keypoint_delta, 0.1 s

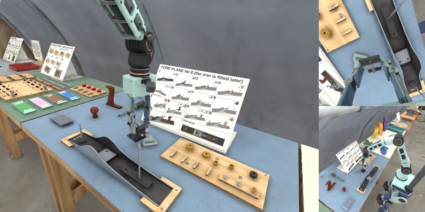R -57 315 539, 0 100 0, -72 0 -69, 51. Base. Camera 423, 2 41 91, 100 -4 0

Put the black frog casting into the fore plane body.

R500498499493500495507500508 B500500500
